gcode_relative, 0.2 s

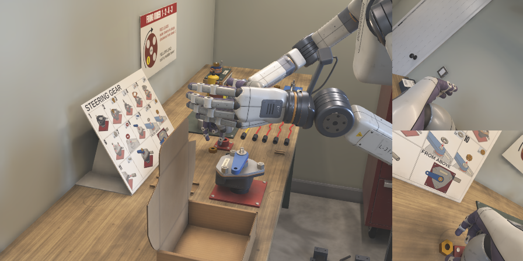R 553 -178 49, 0 0 -100, 92 -39 0, 23, tips 15 21 124, 15 73 125, 6 44 74, -10 40 66, -22 39 60. L 400 467 458, 91 -40 3, -40 -91 -9, 96, tips 15 12 123, 21 -106 124, 4 -106 125, -13 -107 122, -28 -104 102. Base. Camera 199 1282 725, 25 -88 -39, -96 -29 2

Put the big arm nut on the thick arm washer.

T1 G91 G1 X0.2 Y-0.5 Z-0.4
